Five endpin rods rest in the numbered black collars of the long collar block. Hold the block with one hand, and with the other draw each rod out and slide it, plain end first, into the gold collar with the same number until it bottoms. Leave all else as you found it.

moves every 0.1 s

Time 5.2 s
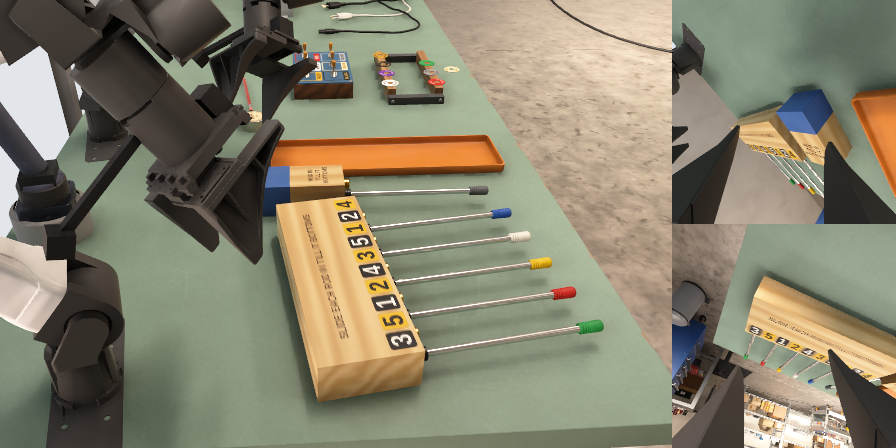C535 R479589363550586507431536563075 L469599463506567426568551553075

R500500500500500500460 L500500500500500500460
R504501500501501500460 L501501495502503496460
R509504500502504500470 L504501487505508490460
R517507500503507501500 L507502477510516481460
R524511501505510502500 L509502467513522473467
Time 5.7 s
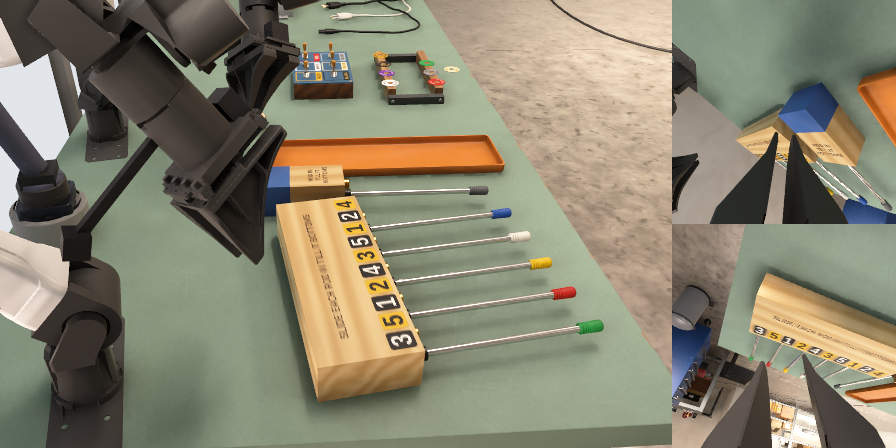C535 R484590363550586506435533568032 L470600457507573432582534545001

R529514501506512502500 L511501460515526468500
R530515502507513502500 L512500457515527466500
R530514501507513502500 L513499457514526466500
R531515501506513502500 L512500459513525467500
R532513501506513501500 L512500458513525467500
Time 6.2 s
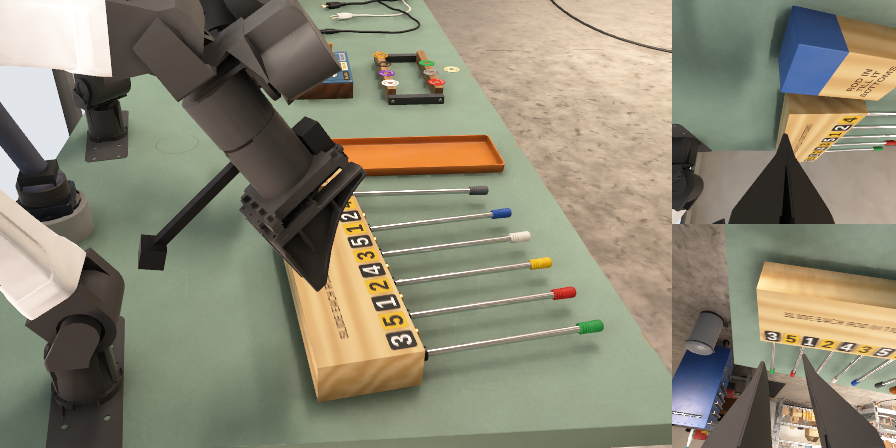C535 R497597363548588504449524583032 L475600439522579443598481510000

R532510502507513500500 L513498457512525467500
R532509501507513500500 L513498456512524468500
R532508502507513500500 L513499456511522468500
R532508502507513500500 L512501457510521469500
R530507502506512500500 L511503459509519471500
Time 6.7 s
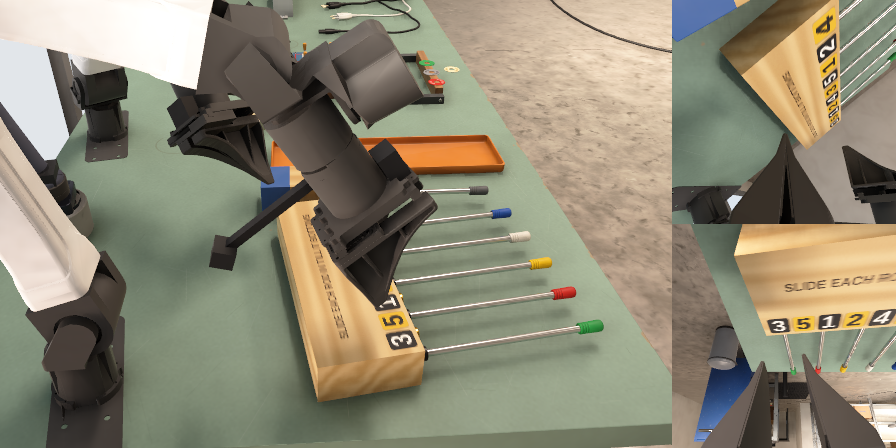C535 R513602364548588503470513595032 L482599415544571444564432464000

R525508501505510500500 L508506466508515476500
R519509502504508500500 L505510475506510483500
R512507501 L503510487504506490500
R507503501
hold
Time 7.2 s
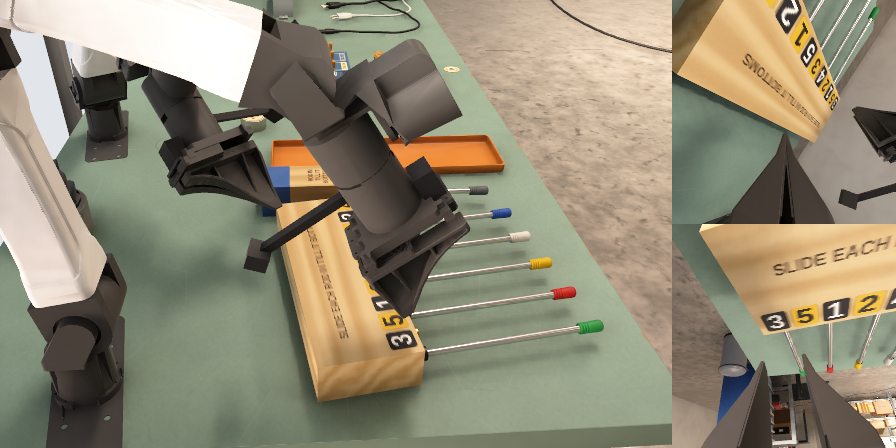C535 R518605365547588502479509597032 L484601407551564443543423453000

R503499500501501499500
L499503499
hold
R516506503499499501500 L505510495
R535518508496497502500 L514522487
R544526510496496503500 L514526485501500500500
R538527509497496503500 L509517492
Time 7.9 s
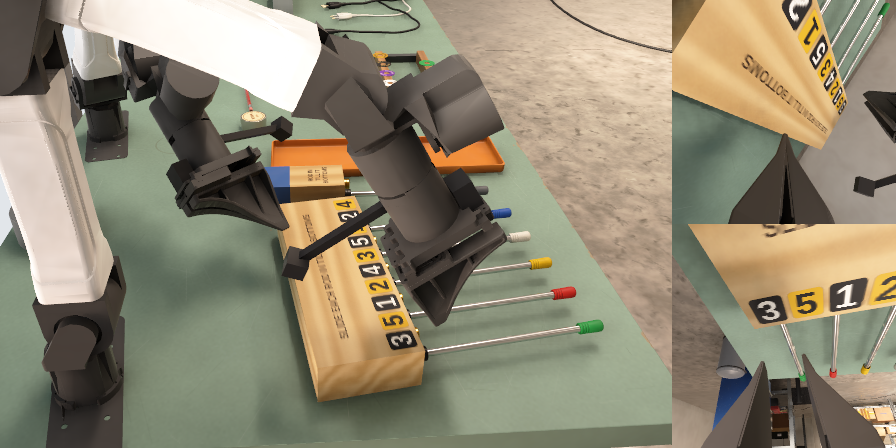C535 R527609366545589500476511596032 L487607404551564443543424452000

R532523506498498502500 L505507498
R531521505498499501500 L504504499
R523522502 L501512502501500501500
R511524497499500501500 L496523507505500504500
R502522496500500501500 L492532513508500507500
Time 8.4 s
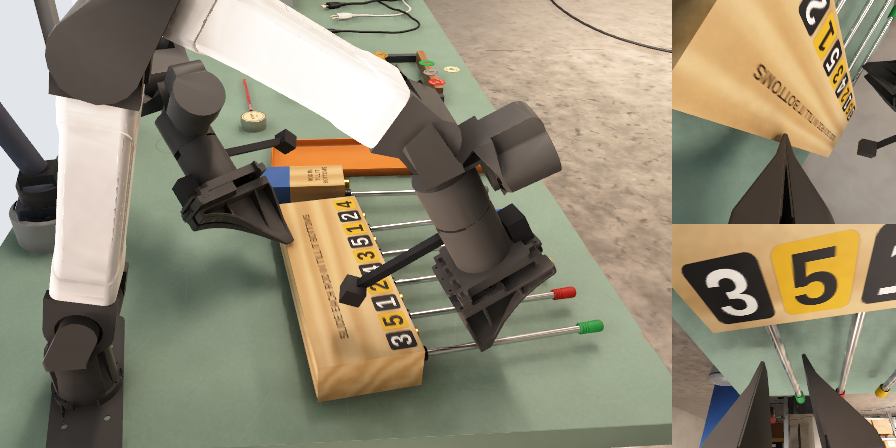C535 R540621368542591500473513596032 L488612403551565444544424452000

R500515497 L490538518510500510500
R500511498 L484550524514499513500
R500509499 L477562528517500516500
R500509498 L475567531518500518500
L474567531
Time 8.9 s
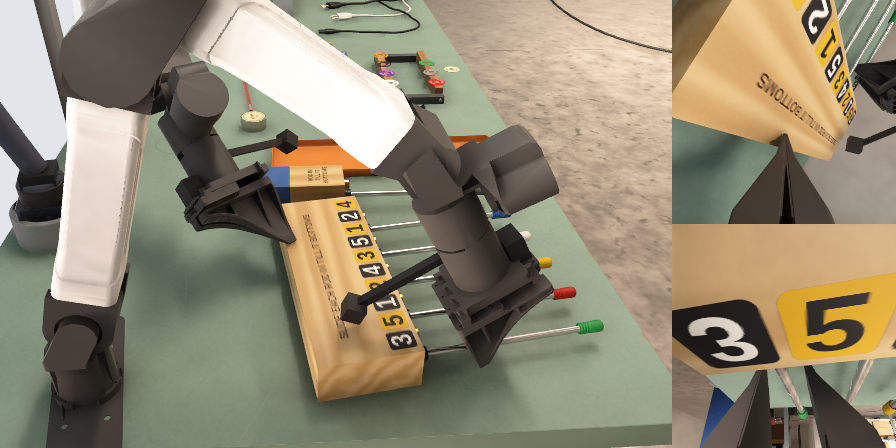C535 R540626368542591500473513596032 L488613404551566445545425451000

hold
L475568531519499518500
hold
hold
R500502499
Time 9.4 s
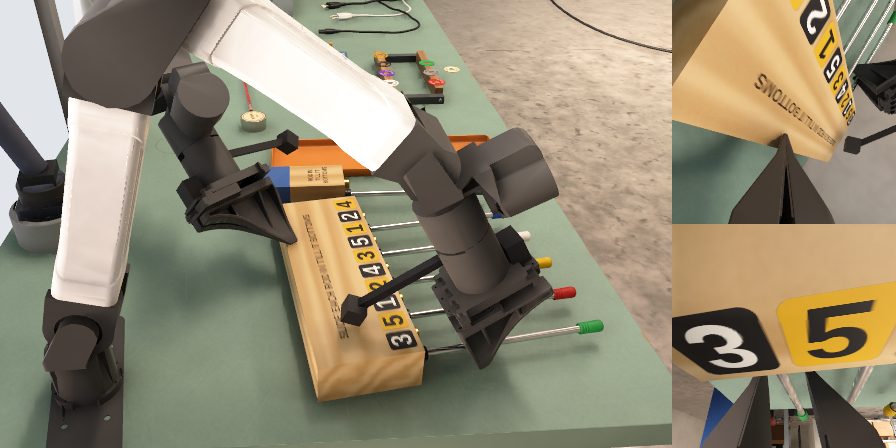C535 R540627368541591500474512596032 L488613403551566445545425451000

R503498499500499499500 L473567532
R506493498500499498468
R506493499
hold
hold
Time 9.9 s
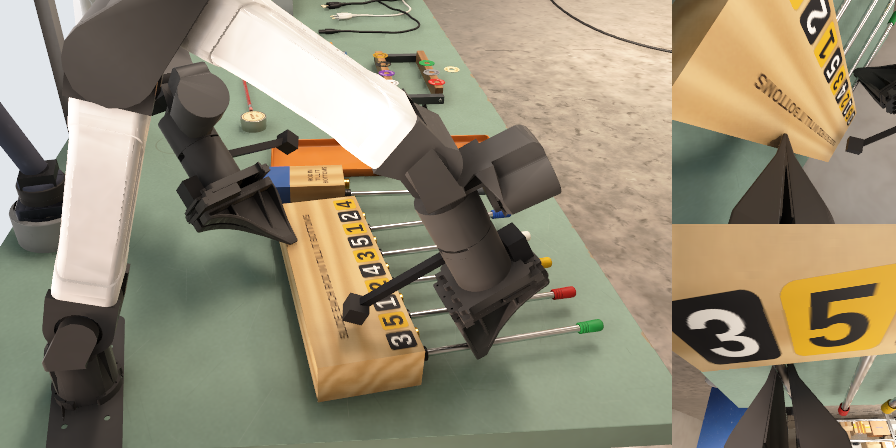C535 R540626368542591500472512595007 L489613403551566445545425451000

R506495499
R514494502500500497500
R524492506500501495500
R536490508500501494500
R545488510500501493500
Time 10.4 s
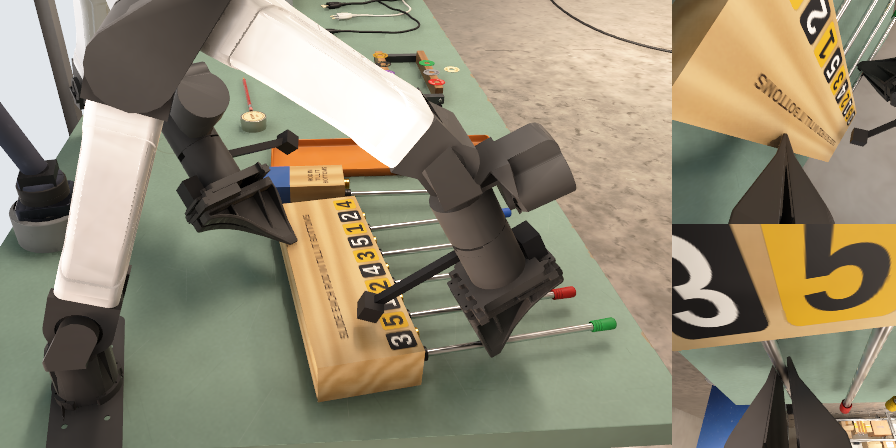C535 R546626369542591500472513595007 L489613403551566445545425451000

R549488512
R546489512501501494500
R539490510501501496500
R528491508500501498500
R517492506
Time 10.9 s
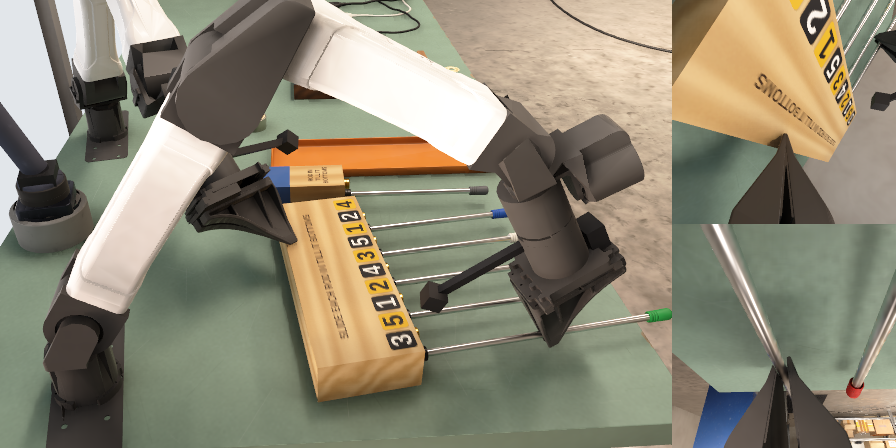C535 R561626373543590499473514595007 L489613403551566445545425451000

R509493504
hold
hold
R517494507502500497500
R526495511
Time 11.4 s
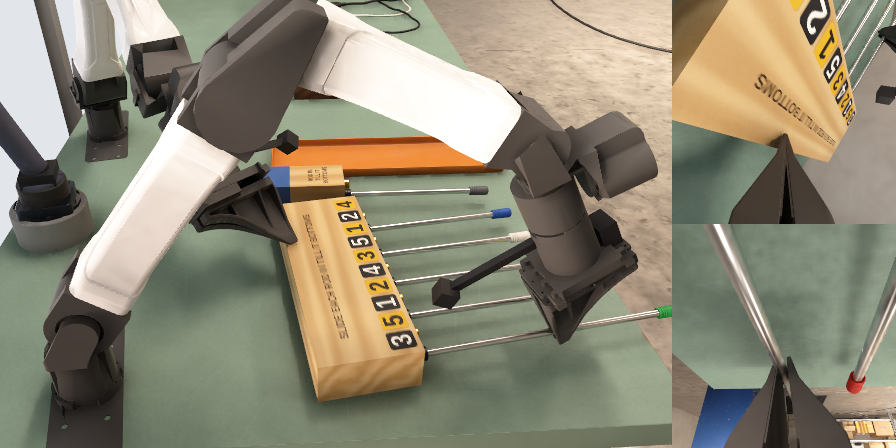C535 R566625374542591500473513595007 L489613403551566445545425451000

R524493510
R512491506501500499500
R505481503500501500500
R505470506500501498500
R502471514502500497500
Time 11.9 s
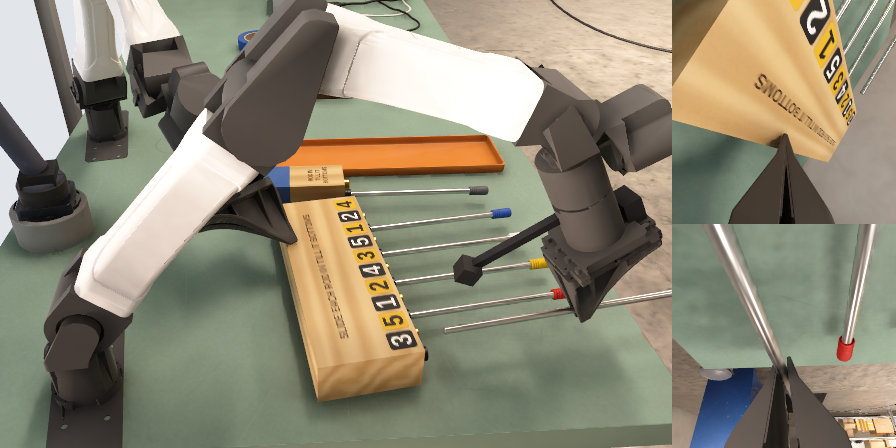C535 R570618377543590500473513595007 L489613403551566445545425451000

R498479524504500498500
R494486534506500499500
R494488542507500498500
R493493545507500499500
R493496546506500500500
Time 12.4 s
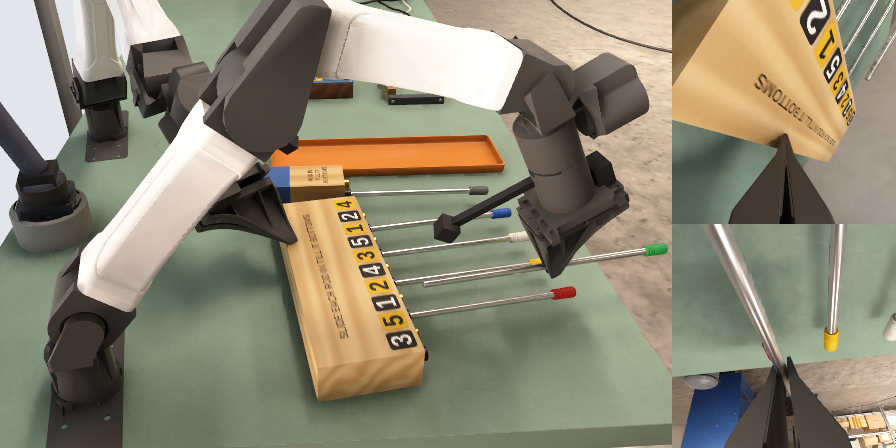C535 R565617394540591508473504596007 L489613403551566445545425451000

R493496546506501500500
R494498544506501499500
R494508534505500499500
R496516523504500499500
R496517512
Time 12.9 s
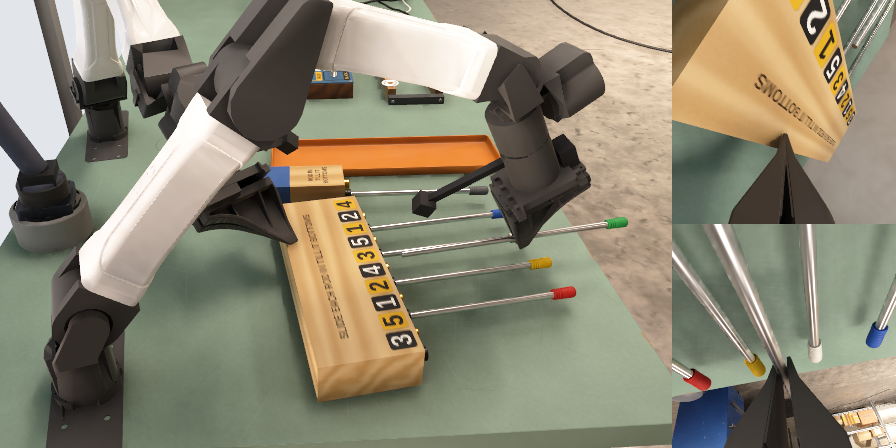C535 R561621410539591514473497596007 L489613403551566445545425451000

R497511505501500498500
R498505502
R497499501
hold
R503489503
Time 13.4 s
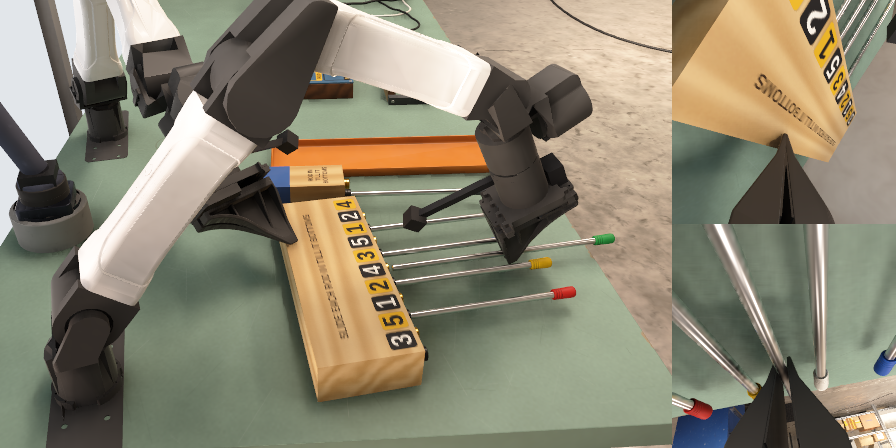C535 R559626410538591514473497596007 L489613403551566445545425451000

R505489503502501496500
hold
R504489505
R503490504
R501490502501499497500
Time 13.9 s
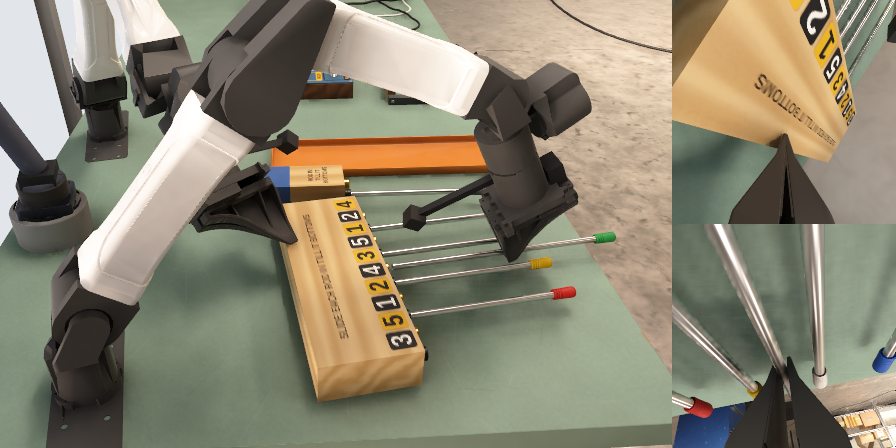C535 R558625410539591514474497596007 L489613403551566445545425451000

R499490501
R499491501
R501492502
R501493503
R500493503
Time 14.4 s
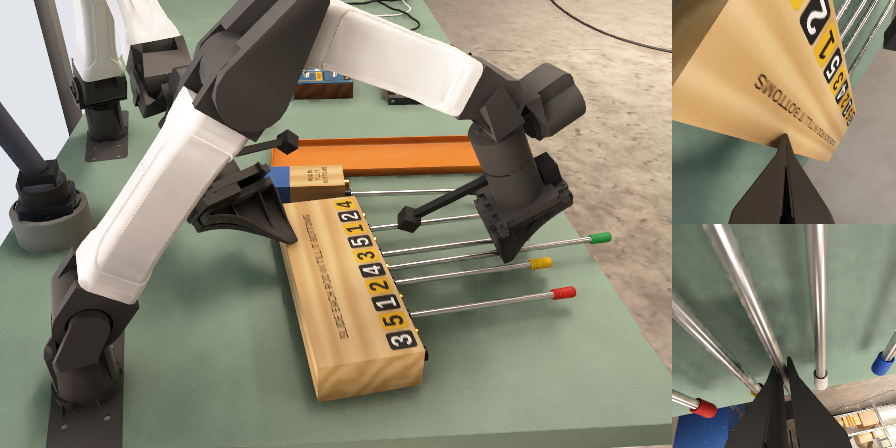C535 R557625409540591514473497596007 L489613403551566445545425451000

R496493502501500498500
R493495501501500500500
R492496502
R494497502500500502500
hold
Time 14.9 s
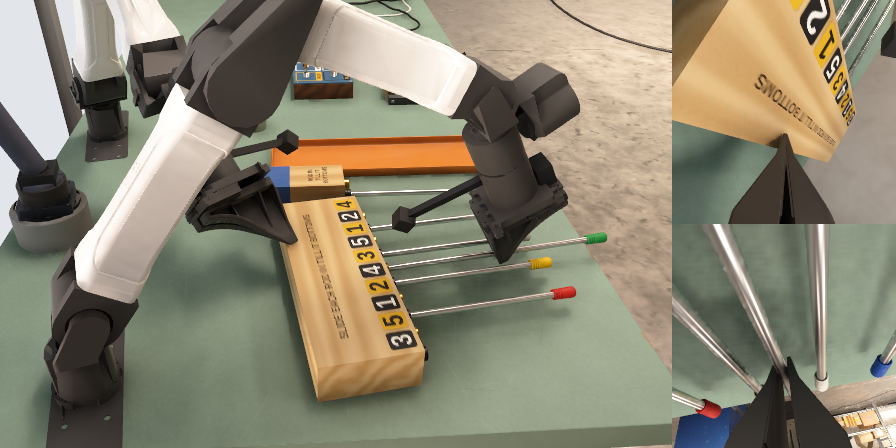C535 R555625408539591513474497596007 L489613403551566445545425451000

hold
R500496503502500500500
R498498502502500501500
R486499502500499503500
R473499500499499505500
R473498497
